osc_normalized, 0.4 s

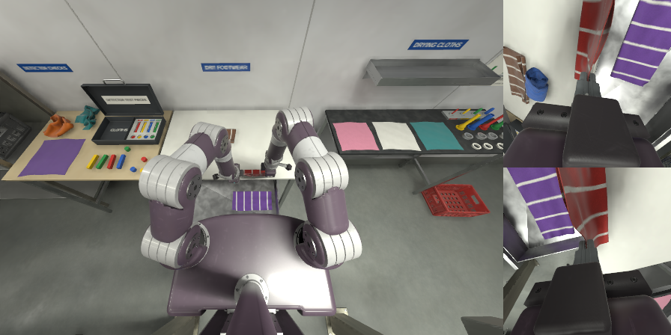R 449 -90 949, 14 3 -99, 99 0 14, 3. L 445 76 945, 42 -11 -90, -91 -3 -42, 4. Base. Head 0 60. Camera 10 0 1778, 50 0 -87, 0 -100 0

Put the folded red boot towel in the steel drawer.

[-0.022, 0.006, 0.097, 0.000, 0.000, 0.000, 0.94, -0.006, 0.005, 0.108, 0.078, 0.299, -0.003, 0.87, 0.000, 0.000, 0.000, 0.000, 0.000]
